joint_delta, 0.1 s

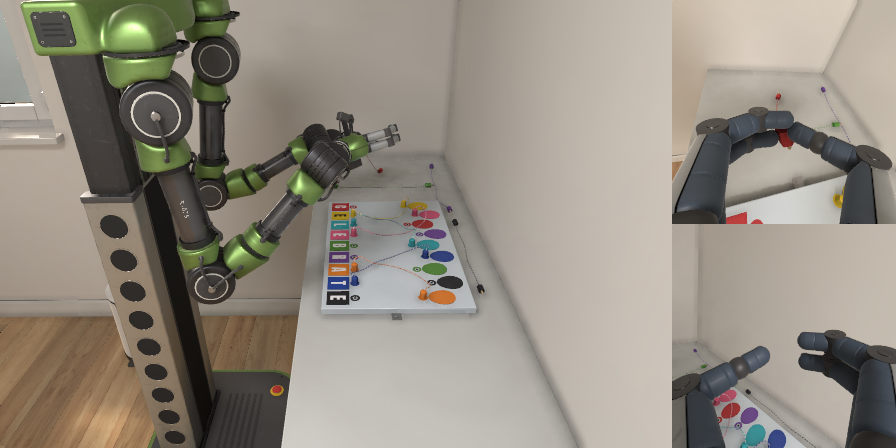R joints -15 0 137 60 -73 34, 518 36 1246, 82 55 13, 49 -81 32, 25, tips 0 -22 129, 12 21 130, -12 21 131. L joints 9 -16 134 -29 -46 137, 461 436 1064, 29 87 -40, 96 -27 10, 1, tips 0 12 128, 12 0 129, -12 -12 131. Torso joints 648. Base. Camera 424 -1072 1629, -3 87 -50, 100 2 -3

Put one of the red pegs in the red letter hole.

R500500500500500500501t500500500i500500500m500500500 L438413460441590542499t500499499i500500500m500504498 B500500500
